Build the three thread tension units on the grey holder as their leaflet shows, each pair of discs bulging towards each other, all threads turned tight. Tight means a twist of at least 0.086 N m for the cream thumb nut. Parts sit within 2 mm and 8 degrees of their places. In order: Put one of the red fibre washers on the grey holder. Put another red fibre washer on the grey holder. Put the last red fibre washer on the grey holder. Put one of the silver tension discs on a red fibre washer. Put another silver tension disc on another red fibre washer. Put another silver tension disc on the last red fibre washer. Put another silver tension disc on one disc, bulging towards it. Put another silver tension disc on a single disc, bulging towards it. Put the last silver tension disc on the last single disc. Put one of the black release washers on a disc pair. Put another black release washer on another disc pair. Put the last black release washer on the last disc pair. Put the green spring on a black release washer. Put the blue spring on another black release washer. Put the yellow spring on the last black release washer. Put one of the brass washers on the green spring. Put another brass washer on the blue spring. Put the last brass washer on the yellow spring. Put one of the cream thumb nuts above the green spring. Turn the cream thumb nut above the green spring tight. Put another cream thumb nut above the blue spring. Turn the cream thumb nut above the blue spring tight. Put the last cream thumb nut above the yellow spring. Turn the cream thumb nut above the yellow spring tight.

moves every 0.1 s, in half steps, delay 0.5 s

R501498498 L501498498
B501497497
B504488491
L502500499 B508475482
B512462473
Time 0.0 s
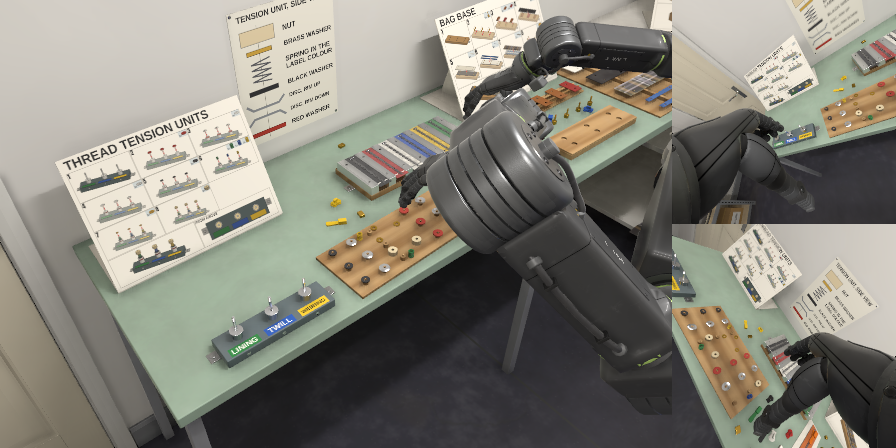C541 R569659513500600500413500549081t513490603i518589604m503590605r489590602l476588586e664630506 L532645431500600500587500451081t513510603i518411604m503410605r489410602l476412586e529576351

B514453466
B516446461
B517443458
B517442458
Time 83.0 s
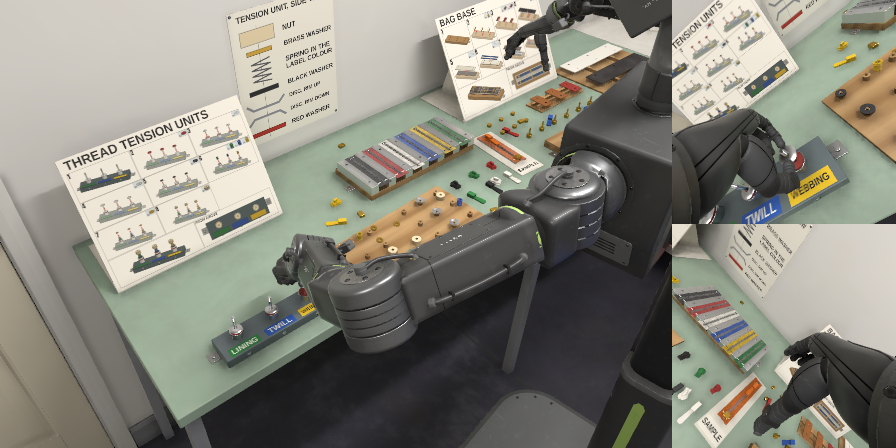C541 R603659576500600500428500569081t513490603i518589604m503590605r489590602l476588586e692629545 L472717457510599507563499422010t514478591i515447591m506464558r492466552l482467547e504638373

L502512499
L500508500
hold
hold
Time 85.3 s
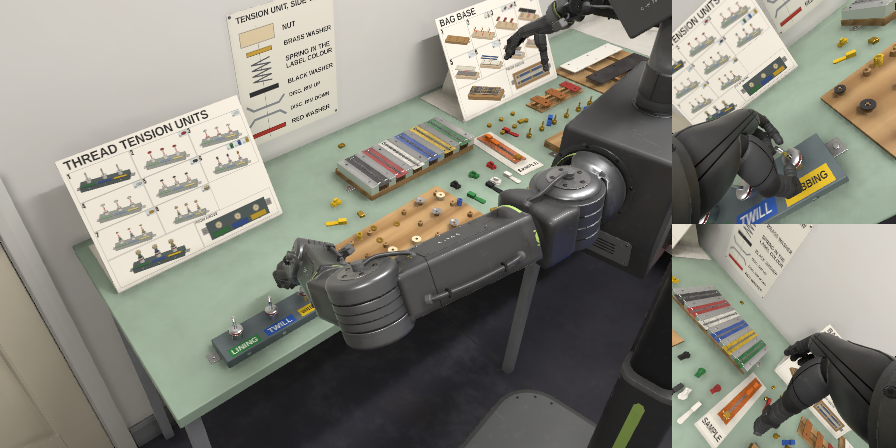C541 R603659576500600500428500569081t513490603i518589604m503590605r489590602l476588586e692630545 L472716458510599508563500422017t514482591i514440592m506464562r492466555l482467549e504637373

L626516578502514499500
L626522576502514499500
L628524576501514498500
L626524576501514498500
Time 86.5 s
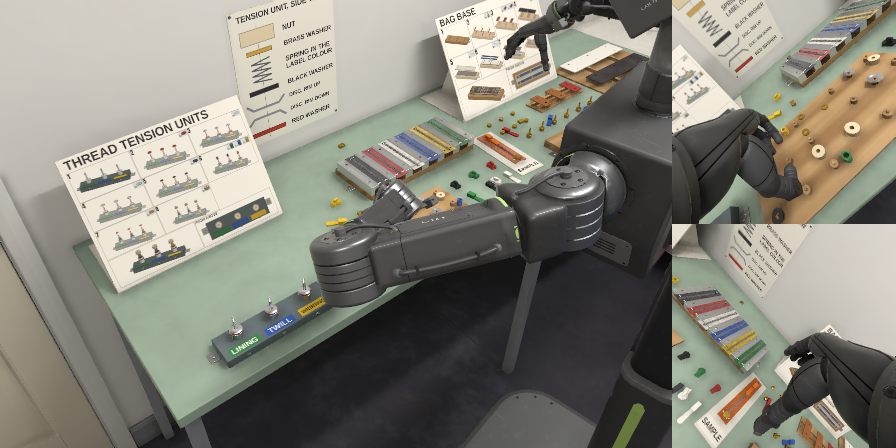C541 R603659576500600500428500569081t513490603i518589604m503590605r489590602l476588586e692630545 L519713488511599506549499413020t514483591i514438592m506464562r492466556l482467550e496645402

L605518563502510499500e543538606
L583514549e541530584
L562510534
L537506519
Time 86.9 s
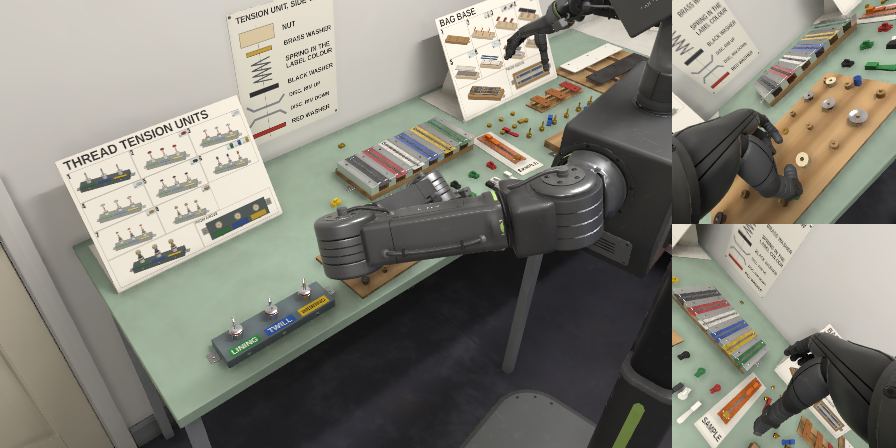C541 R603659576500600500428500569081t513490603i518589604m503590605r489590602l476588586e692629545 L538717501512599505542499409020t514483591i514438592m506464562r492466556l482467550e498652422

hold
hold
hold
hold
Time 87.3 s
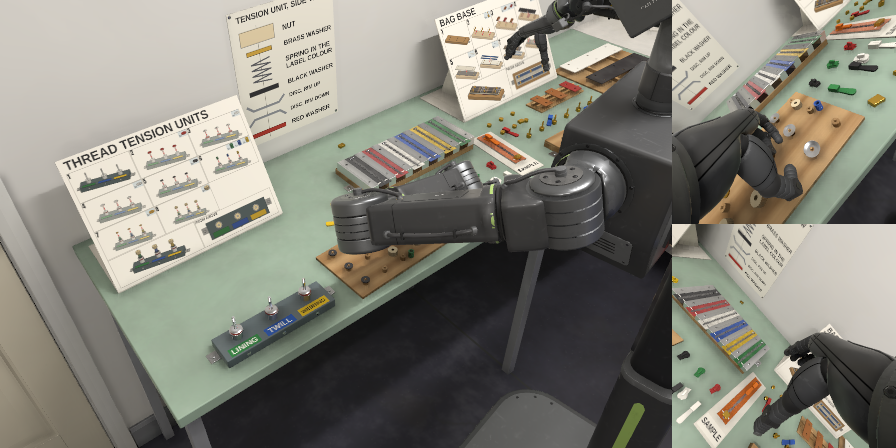C541 R603659576500600500428500569081t513490603i518589604m503590605r489590602l476588586e692630545 L554720511512599504537499407020t514483591i514438592m506464562r492466556l482467550e504657437

L499512498
L499526498
L499538496
L499540496
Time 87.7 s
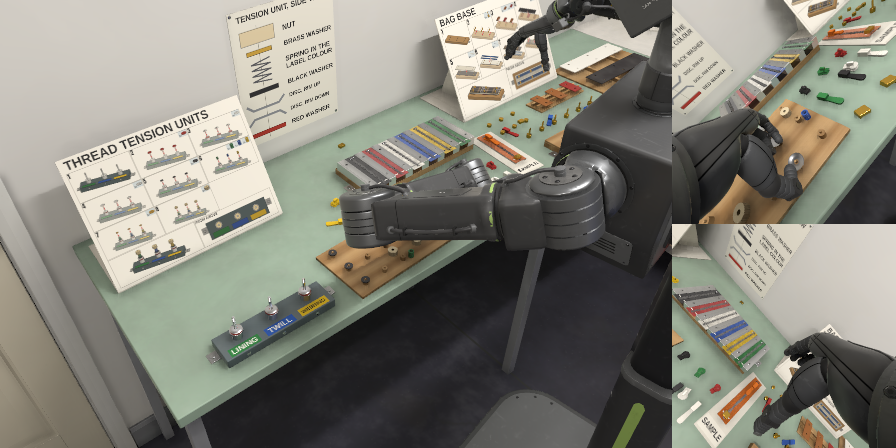C541 R603659576500600500428500569081t513490603i518589604m503590605r489590602l476588586e692630545 L557720513512599505537500407020t514483591i514438592m506464562r492466556l482467550e505658439

L499530496
hold
hold
Lt500497500i500503500
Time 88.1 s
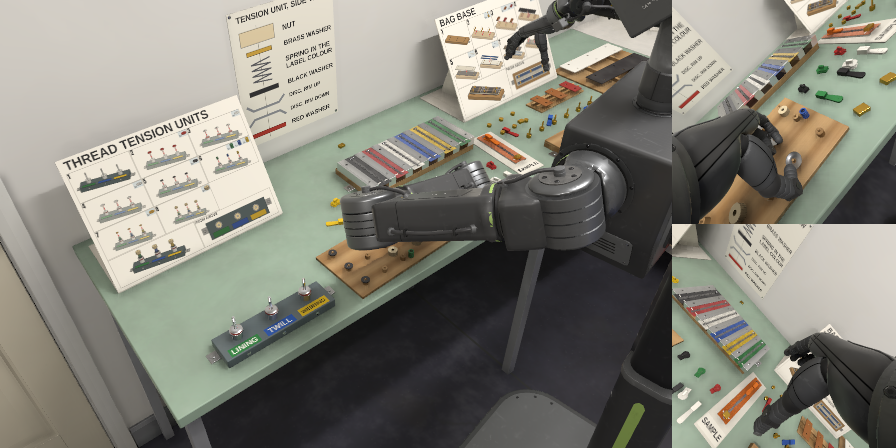C541 R603659576500600500428500569081t513490603i518589604m503590605r489590602l476588586e692630545 L557723513512599505537500407020t514483591i514438592m506464562r492466556l482467550e506660439

Lt501495500i501505500
Li501505500
Li501505500
Lt500498500i500505500
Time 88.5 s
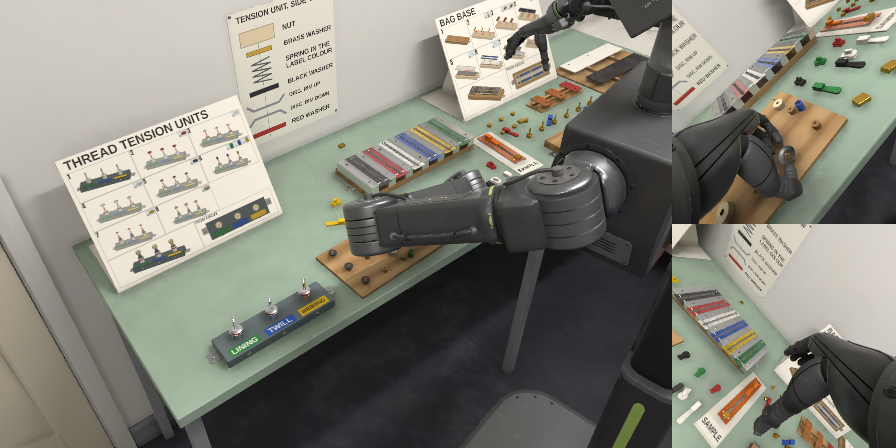C541 R603659576500600500428500569081t513490603i518589604m503590605r489590602l476588586e692630545 L557727513512599505537500407020t514483591i514438592m506464562r492466556l482467550e507662438

Li500505500
Lt500498500i500505500
Lt500500499i500501499
Lt500498498i500503498m500500498r500500498l501500498
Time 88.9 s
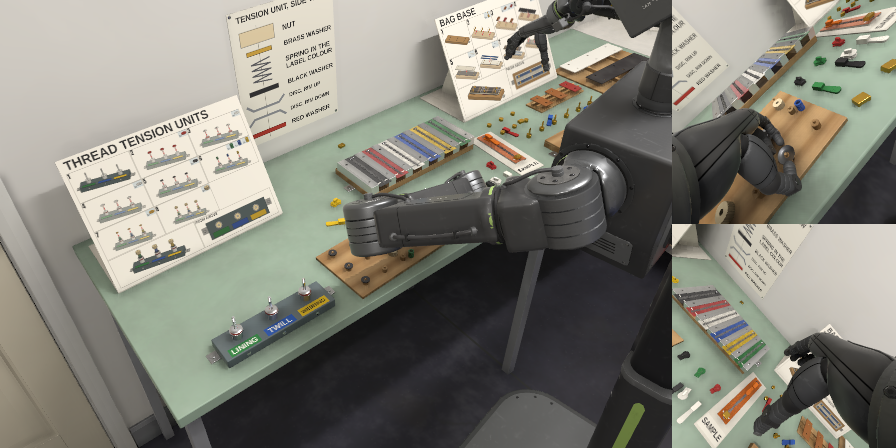C541 R603659576500600500428500569081t513490603i518589604m503590605r489590602l476588586e692630545 L557727513512599505537500407013t514478591i515443592m506464562r492466556l482467550e507663438

Lm500500497
Lt501496499i501504499r500500497
Lt500497499m500500497l500500498
Lm500500497r500500498l500500498
Lr500500498l500500498
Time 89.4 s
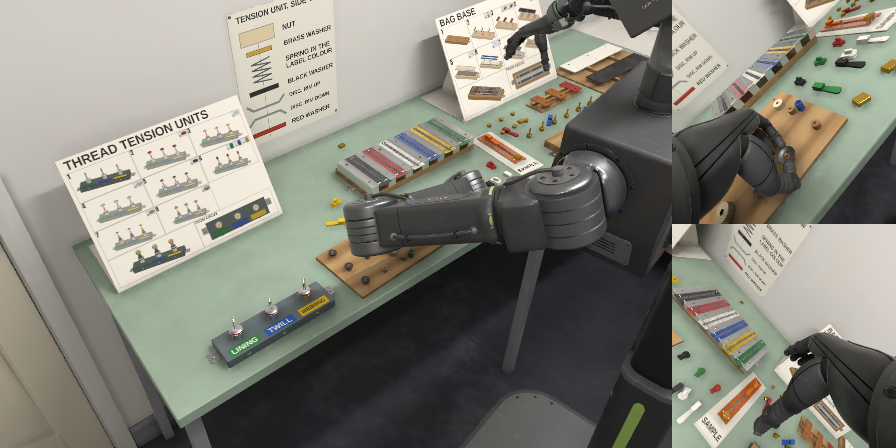C541 R603659576500600500428500569081t513490603i518589604m503590605r489590602l476588586e692630545 L557727513512599505537500407011t514478591i515447592m506464562r492466556l482467550e507663438

hold
hold
Lm500499499r500499499l500499499
L499498498
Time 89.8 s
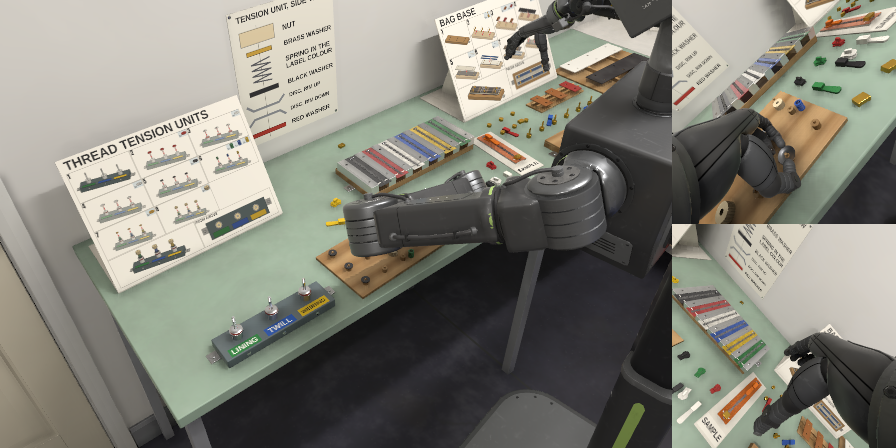C541 R603659576500600500428500569081t513490603i518589604m503590605r489590602l476588586e692630545 L557727513512599505537500407010t515477591i515446592m506464558r492466553l482467548e507663438

hold
L500494500
L499492498
L499486498
L499476496
L496466495
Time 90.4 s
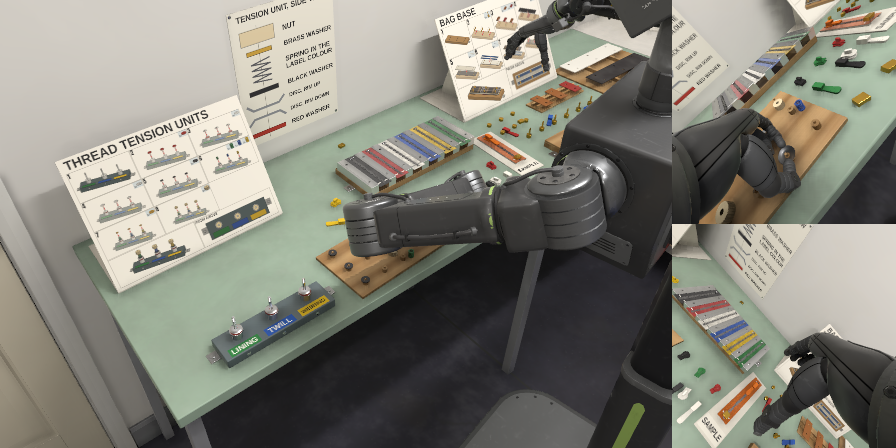C541 R603659576500600500428500569081t513490603i518589604m503590605r489590602l476588586e692630545 L557727513512599505537500407010t515477591i515446592m506463556r492465550l482466545e507662438

L482458487500498500500e482468488
L463456473500496500500e473462470
L437462455500492500500e463460442
L414470439500490500500e457460415
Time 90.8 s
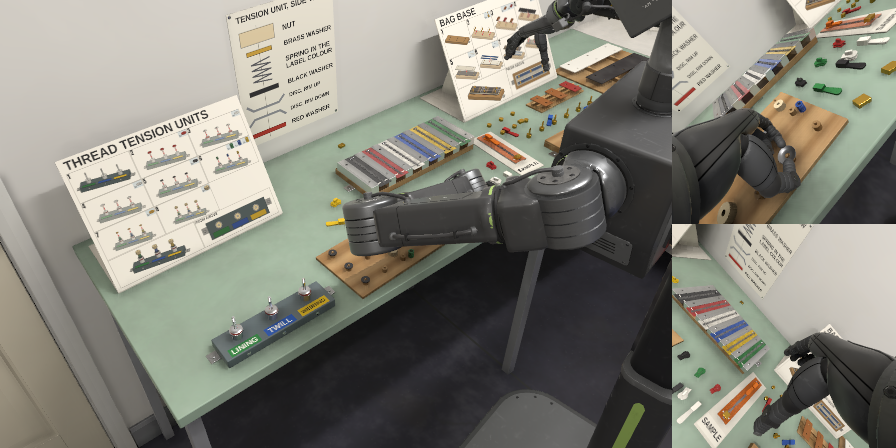C541 R603659576500600500428500569081t513490603i518589604m503590605r489590602l476588586e692630545 L556726513512599505537500407010t515477591i515446592m506463556r492465550l482466545e506662438

L394476426500488500500e459460391
L383480419500488500500e463456377
L378480416500488500500
L376480417500488500500
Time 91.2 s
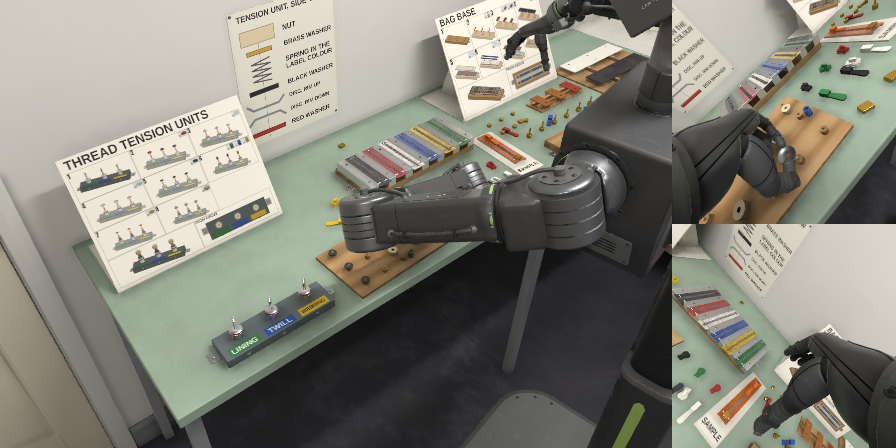C541 R603659576500600500428500569081t513490603i518589604m503590605r489590602l476588586e693629545 L553720511512599505538500408010t515477591i515446592m506463556r492465550l482466545e503657434

L376480417500488500500
L376482415498486501500
L378482414498486501500e508454381
L378482414500486500500e516458387
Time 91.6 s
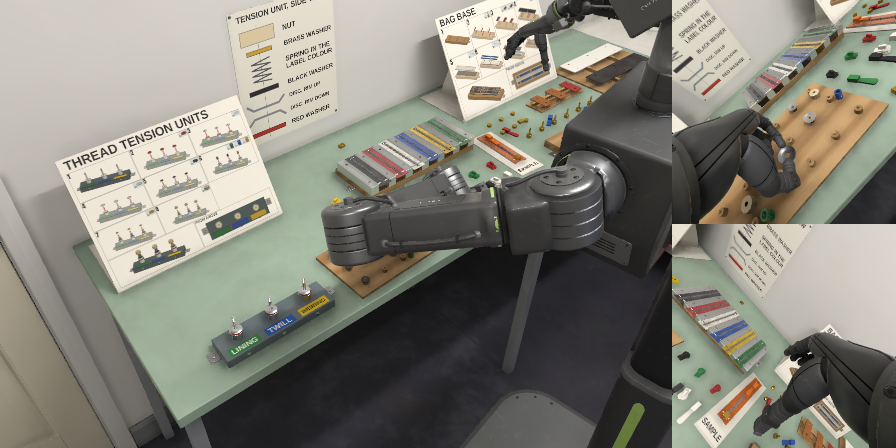C541 R603659576500600500428500569081t513490603i518589604m503590605r489590602l476588586e693629545 L538716500512599506544500410010t514477591i515446592m506463556r492465550l482466545e497650416

L376480415500486500500t500498499i500505497r499499499e521458398
L376480415500486500500
L376480417501488502500
L376482415501488502500
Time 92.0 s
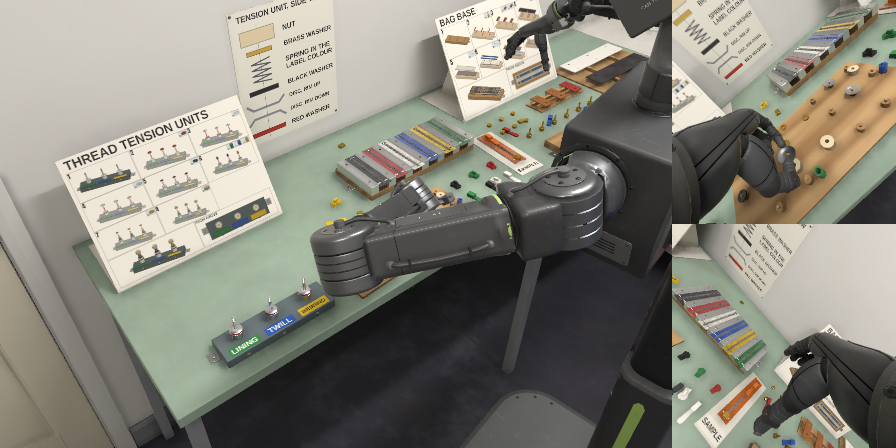C541 R603659576500600500428500569081t513490603i518589604m503590605r489590602l476588586e693629545 L519714487512599507550500413010t514477591i515446592m506463556r492465550l482466545e496644396

L376486415501488502500
L376488415500486500500
L376492415500486500500
L376494415500486500500
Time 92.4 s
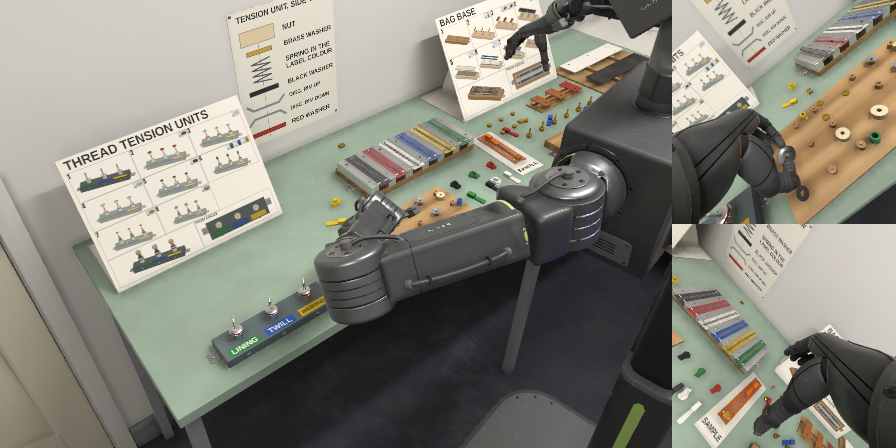C541 R603659576500600500428500569081t513490603i518589604m503590605r489590602l476588586e692630545 L500711474511599507556500417010t514477591i515447592m506463556r491465550l482466545e500638380

L376494415501486502500
L376496415501488502500
L376496417501490502500
L378498416499492502500e493494506
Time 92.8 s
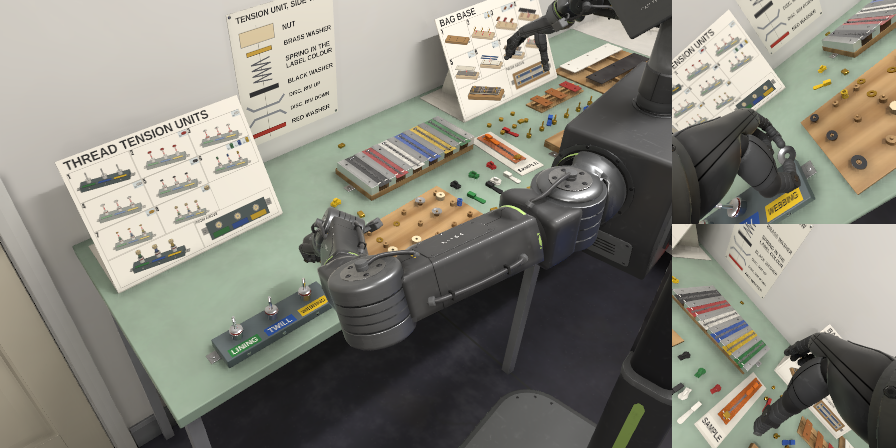C541 R603659576500600500428500569081t513490603i518589604m503590605r489590602l476588586e692630545 L480709461511599508561500421010t514477591i515447592m506463556r491465550l482466545e505636371

L387498424
L402498434501496502500
L428508452
L453516468
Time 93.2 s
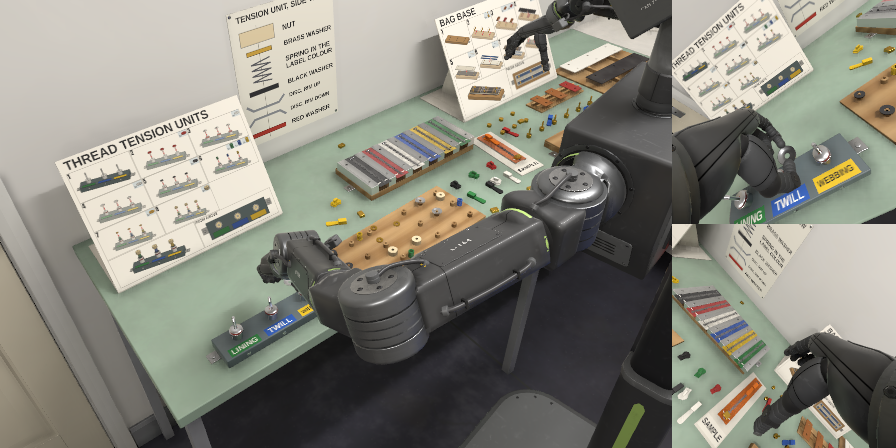C541 R603659576500600500428500569081t513490603i518589604m503590605r489590602l476588586e692630545 L461708448510599509566500425010t514477591i515447592m506463556r491465550l482466545e507636367

L476516482
hold
hold
hold
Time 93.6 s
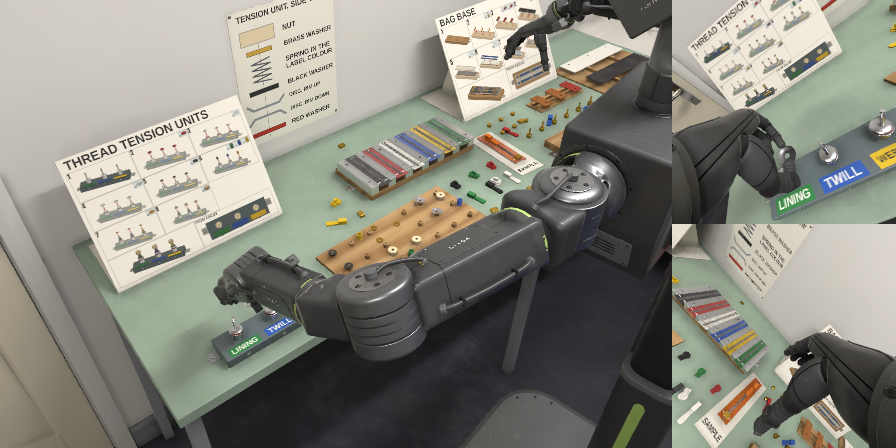C541 R603659576500600500428500569081t513490603i518589604m503590605r489590602l476588586e692630545 L444708437510599509568500427010t514477591i515447592m506463556r491465550l482466545e505635370

hold
hold
hold
hold
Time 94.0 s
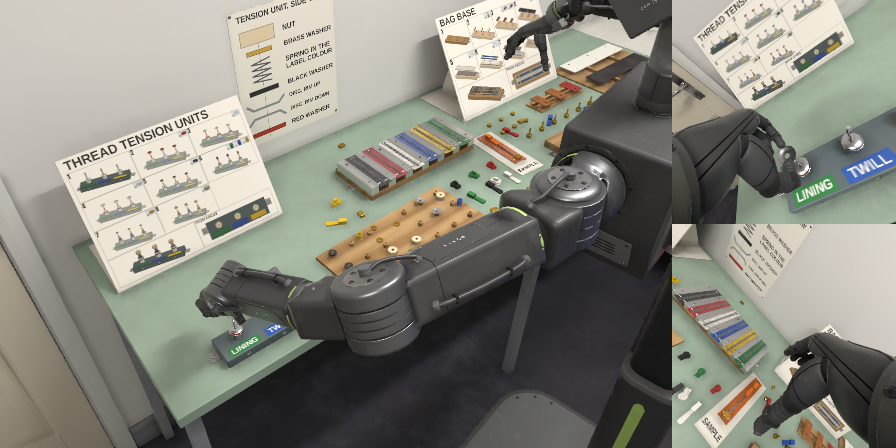C541 R603659576500600500428500569081t513490603i518589604m503590605r489590602l476588586e692630545 L440711434510599509569500427010t514477591i515447592m506463556r491465549l482466545e504636371

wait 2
L504500499499500498500
L504502499502500491500
L504504501503500489500
L502506501
L502508501
L502508499
L502506499
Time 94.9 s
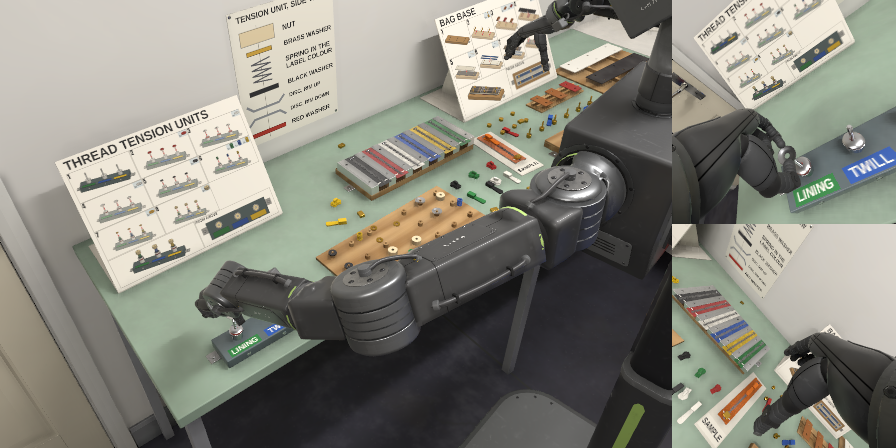C541 R603659576500600500428500569081t513490603i518589604m503590605r489590602l476588586e692630545 L440711434510599509569500427010t514477591i515447592m506463556r491465550l482466545e504637372

L502508499
L502508499
L502512499
L502512499
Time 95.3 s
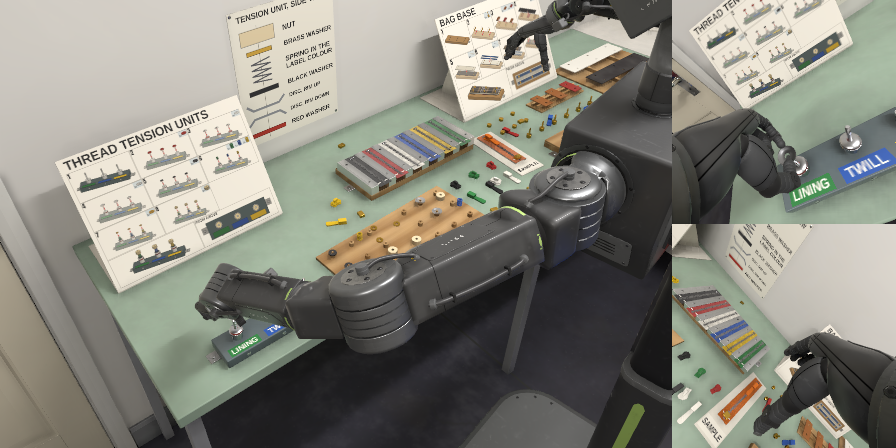C541 R603659576500600500428500569081t513490603i518589604m503590605r489590602l476588586e692630545 L440712434515598511569498427010t514477591i515447592m506463556r491465549l482466545e504637373

L502514499
L502514499
L504516499t500497498i501504499
L502514499
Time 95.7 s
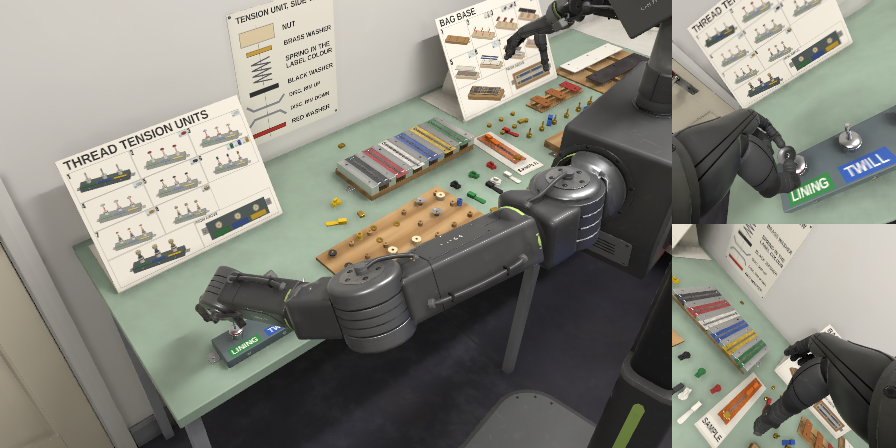C541 R603659576500600500428500569081t513490603i518589604m503590605r489590602l476588586e692630545 L440713434515598511569498427010t514477591i515447591m506463556r491465549l482466545e503638373

L502514499
L502514499
L502514499
L502512499
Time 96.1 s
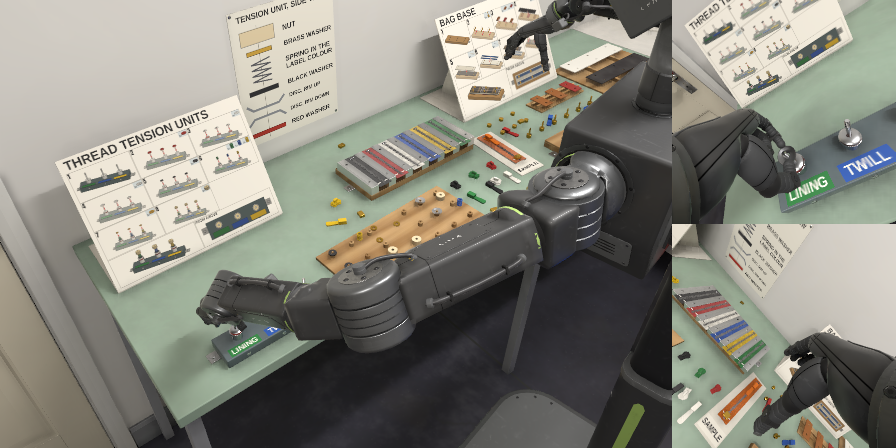C541 R603659576500600500428500569081t513490603i518589604m503590605r489590602l476588586e692630545 L440716434515598511569498427010t514477591i515447591m506463556r491465549l482466545e503639374

L502510499
hold
hold
hold
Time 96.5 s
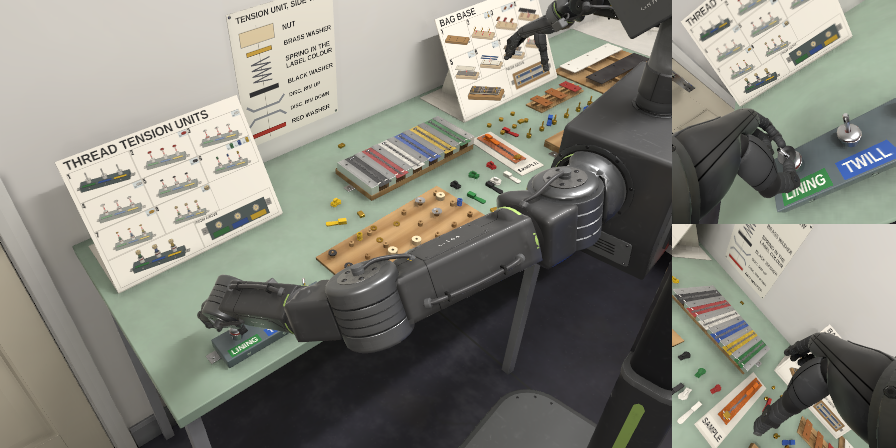C541 R603659576500600500428500569081t513490603i518589604m503590605r489590602l476588586e692630545 L440718434515598511569498427010t514477591i515447592m506463556r491465549l482466545e503640375

hold
Lt500498499i500502499
Lt501500500i500501500
Lt500501500i500499500
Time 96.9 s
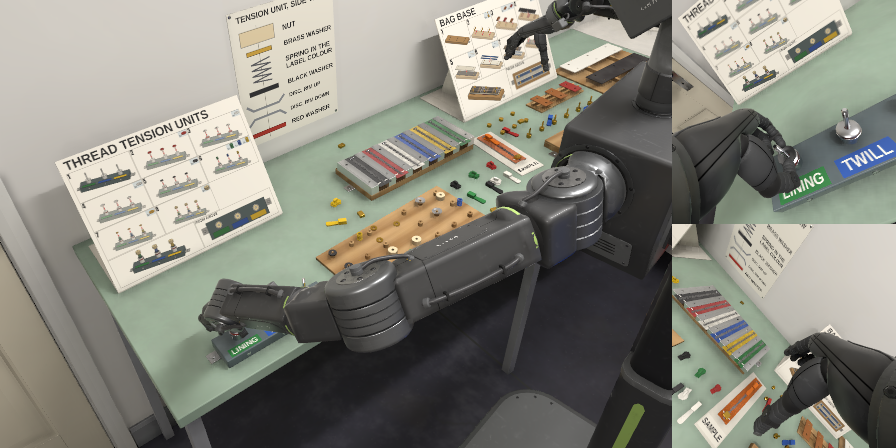C541 R603659576500600500428500569081t513490603i518589604m503590605r489590602l476588586e692630545 L440720434515598511569498427010t514477591i515447592m506463556r491465549l482466545e503641376

Lt500502500i500498500
Lt499503500i500497500
Lt499505500i499494499m500500502r500500501l500500501
Lt499503500m500501504r500500502l500501502
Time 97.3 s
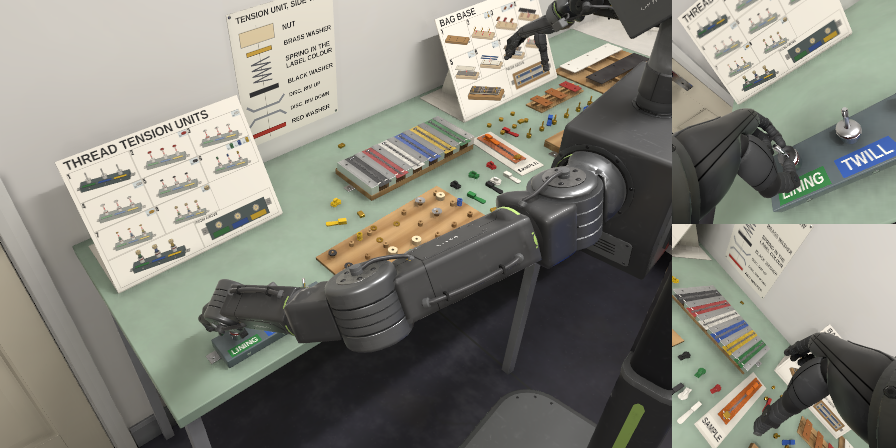C541 R603659576500600500428500569081t513490603i518589604m503590605r489590602l476588586e692630545 L440720434515598511569498427010t514477591i515446592m506463556r491465549l482466545e503641376

Lm500500505r500499503l500501503
Lm500500504r500500502
Lr500500502l501501502
L502492499l501501502
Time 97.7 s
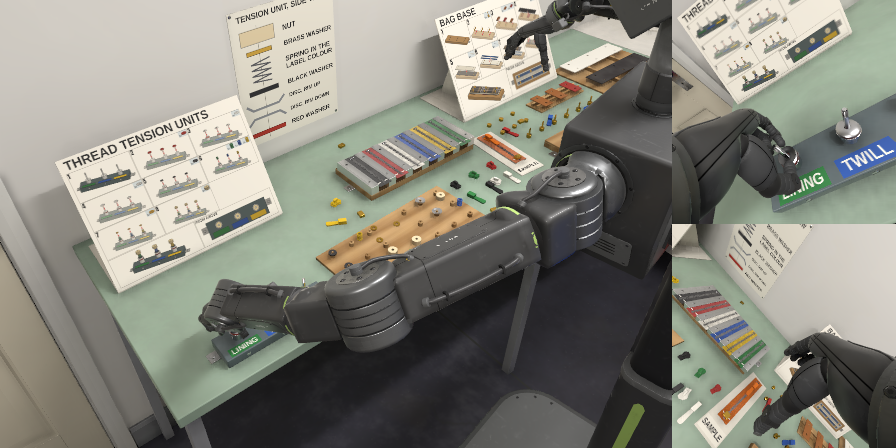C541 R603659576500600500428500569081t513490603i518589604m503590605r489590602l476588586e692630545 L440720434515598511569498427015t514481591i515443592m506463556r491465550l482466545e503641376

L502478499t501499499m500500501r500500501l500500501
L504454499r500500501l500500501
L504426501r500501501
L521414515t500501500i500498500
L553424539500502500500
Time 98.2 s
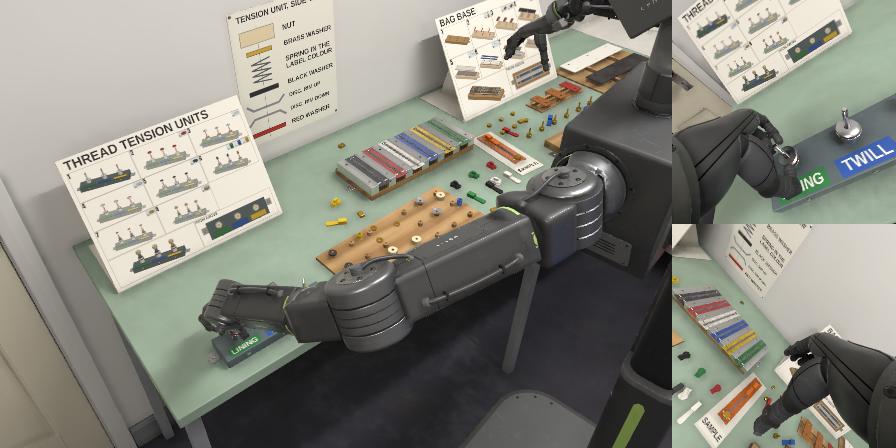C541 R603659576500600500428500569081t513490603i518589604m503590605r489590602l476588586e692630545 L440720434515598511569498427018t513482591i514440591m506463561r491465553l482467549e503641376

L583448564500506500500i500499500r500501501
L605472582501508502500t500501500
L616486592501512502500e498488499
L621494595501512502500
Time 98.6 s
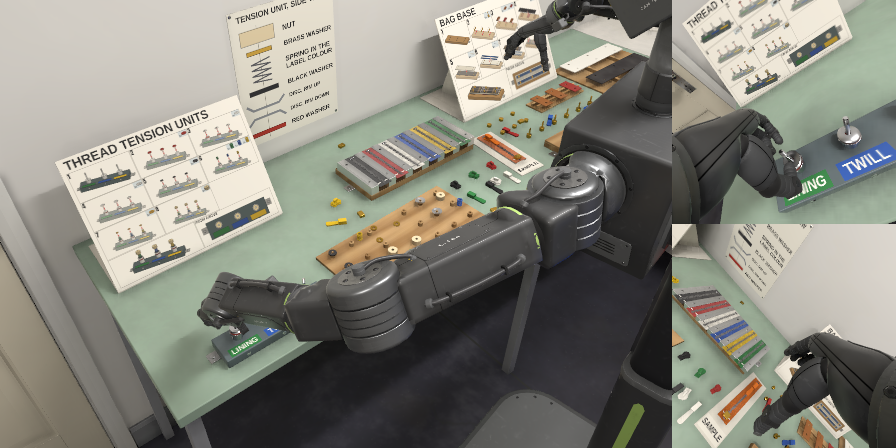C541 R603659576500600500428500569081t513490603i518589604m503590605r489590602l476588586e692630545 L440713434514598511569498427018t514481590i514440591m506463562r491465554l482467550e504637372

L621496596500512500500
L623500594500512500500
L623502594500512500500
L623506594502512501500
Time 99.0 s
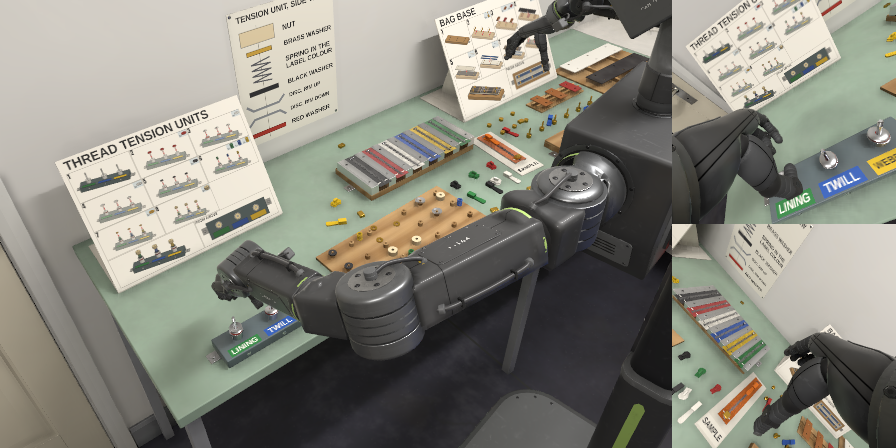C541 R603659576500600500428500569081t513490603i518589604m503590605r489590602l476588586e692630545 L452705444514599510567498426020t514483590i514438591m506463562r491466555l482467550e506635369

L621510596502514501500e470502563
L621516595502512501500
L621518595501512502500
L620522593500512500500
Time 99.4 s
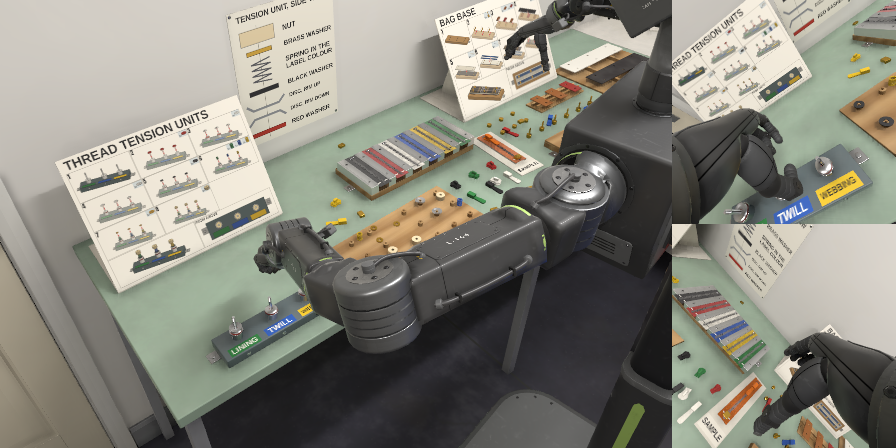C541 R603659576500600500428500569081t513490603i518589604m503590605r489590602l476588586e692629545 L470705459514599508562498422020t514483590i514438591m506463562r491466555l482467550e504634372

L620522593500512500500
L620524593502512499500
L620524593502512501500e487536616
L620524593502512501500e494534624
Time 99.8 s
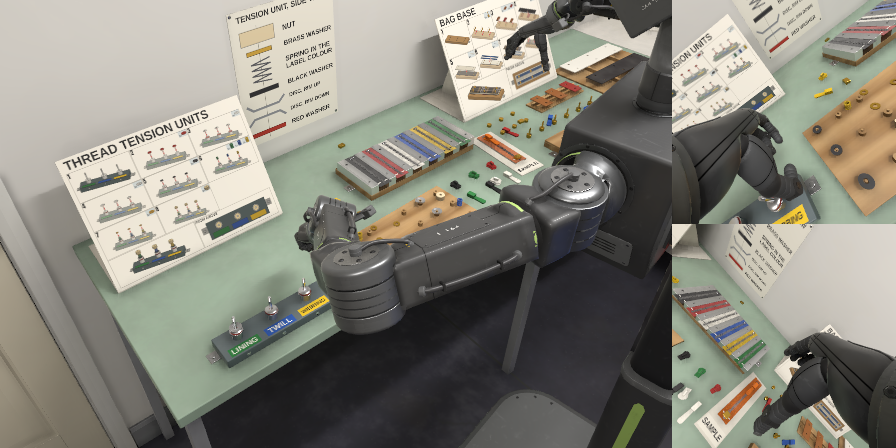C541 R603659576500600500428500569081t513490603i518589604m503590605r489590602l476588586e692630545 L488707474513599508557499418020t514483590i514438591m506463562r491466555l482467550e499635383

L620524593501514502500
L620524593501512502500
L620524593501512502500
L618522591501512502500e533542632
